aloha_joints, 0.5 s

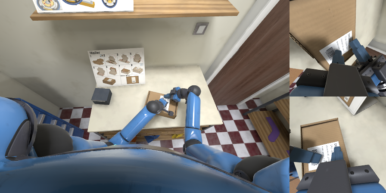R joints 2 9 93 39 -90 -79, 539 -84 92, 19 62 -76, 98 -19 9, 0. L joints -38 0 105 -1 -67 91, 469 -76 87, 49 -37 -79, 63 -47 62, 0. Torso joints 745. Base. Head 8 60. Camera 101 22 825, 49 6 -87, 14 -99 1
[-0.668, -0.008, 1.839, -0.020, -1.168, 1.590, 0.00, 0.037, 0.162, 1.627, 0.688, -1.569, -1.370, 0.00, 0.745, 0.000, 0.000, 0.000, 0.138, 1.048]

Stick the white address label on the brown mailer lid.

[-0.707, -0.070, 1.903, -0.042, -1.175, 1.632, 0.00, 0.034, 0.163, 1.611, 0.684, -1.563, -1.371, 0.00, 0.744, 0.000, 0.000, 0.000, 0.137, 1.048]
